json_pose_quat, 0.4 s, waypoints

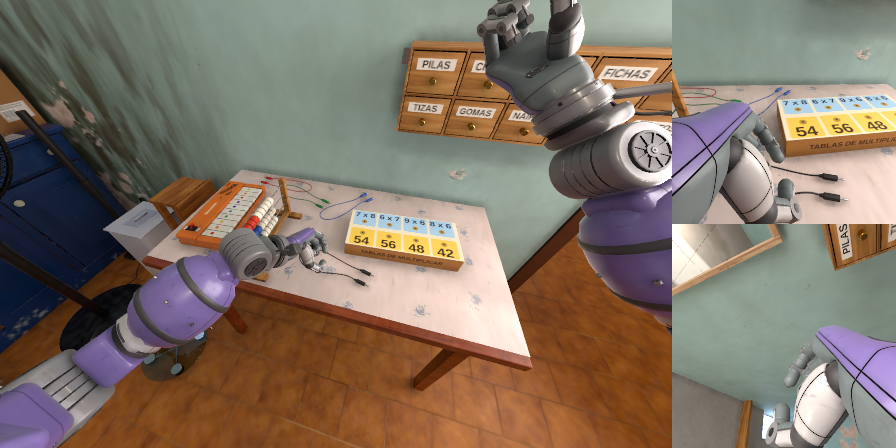R 511 -150 624, 1 57 82, 97 18 -14, 11, tips 17 28 106, 17 65 108, 6 43 74, -10 40 66. L 494 65 138, 4 -57 -82, -100 -2 -3, 11, tips 17 -28 107, 18 -65 108, 6 -43 75, -10 -40 66. Base. Camera 153 8 594, 72 7 -69, 9 -100 0
{"right": {"position": [0.511, -0.150, 0.624], "rotation": [0.745, -0.236, -0.180, -0.597], "gripper": 0.011, "thumb": [0.017, 0.028, 0.106], "index": [0.017, 0.065, 0.108], "middle": [0.006, 0.043, 0.074], "ring": [-0.010, 0.040, 0.066]}, "left": {"position": [0.494, 0.065, 0.138], "rotation": [0.198, 0.677, -0.672, 0.225], "gripper": 0.011, "thumb": [0.017, -0.028, 0.107], "index": [0.018, -0.065, 0.108], "middle": [0.006, -0.043, 0.075], "ring": [-0.010, -0.040, 0.066]}, "base": [0.000, 0.000, 0.000]}

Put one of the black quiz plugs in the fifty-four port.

{"right": {"position": [0.586, -0.189, 0.546], "rotation": [0.811, -0.121, 0.231, -0.524], "gripper": 0.010, "thumb": [0.017, 0.029, 0.106]}, "left": {"position": [0.495, 0.065, 0.139], "rotation": [0.198, 0.677, -0.672, 0.224], "gripper": 0.010, "thumb": [0.018, -0.028, 0.106], "index": [0.017, -0.065, 0.108], "middle": [0.006, -0.044, 0.074], "ring": [-0.010, -0.041, 0.066]}}
